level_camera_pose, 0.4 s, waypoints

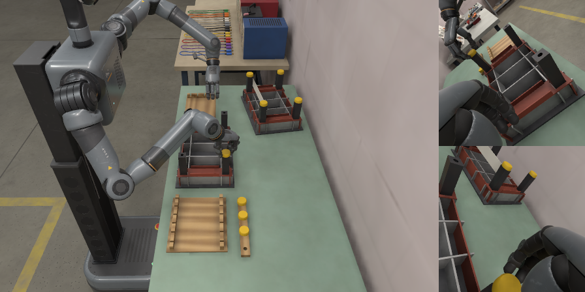R 21 872 1001, 0 100 1, 76 -1 64, 34, tips 17 20 123, 26 71 125, 6 71 124, -14 43 56. L -49 866 1431, 1 100 -1, -3 1 100, 44, tips 17 -16 124, 26 -77 124, 6 -77 125, -15 -77 121. Base. Camera 1044, 0 64 76, 100 1 0
R505718500500600501576499564034t500500500i500500500m500500500r500500500 L488717608501600499497501600044t500500500i500500500m500500500r500500500 B500500500

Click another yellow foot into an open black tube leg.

R505713500500600501576499564059t500488500i501512500m500513500r500497508 Lm500499500r500501500
